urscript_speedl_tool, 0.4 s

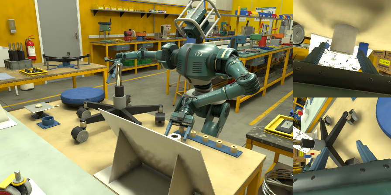R -234 343 1479, -26 59 -77, -55 57 62, 71. L 140 497 975, -41 49 -77, 88 0 -47, 82. Base. Camera 556, 0 30 95, 100 -1 0

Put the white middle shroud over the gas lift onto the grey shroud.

speedl(in_tool([0.000, 0.000, 0.000, 0.00, 0.00, 0.00]), a=5) # right
rq_move(90) # right
speedl(in_tool([0.006, 0.000, 0.033, 0.00, 0.00, 0.00]), a=5) # left
rq_move(64) # left
set_base([0.000, 0.000, 0.000])
